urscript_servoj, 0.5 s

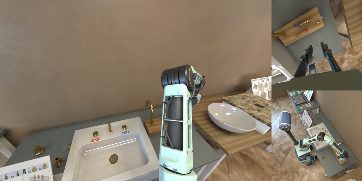R joints 22 44 -38 78 27 68 -52, 438 -404 231, 0 2 -100, -19 -98 -2, 36. Torso joints 324. Base. Camera 7 110 764, 83 -24 -51, -28 -96 0
servoj([0.3840, 0.7628, -0.6551, 1.3689, 0.4794, 1.1859, -0.8992])
rq_move(189)
set_torso([0.324])
set_base([0.000, 0.000, 0.0000])

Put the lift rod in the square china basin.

servoj([0.5207, 1.0872, -0.5883, 0.8549, 0.5473, 1.3209, -0.7212])
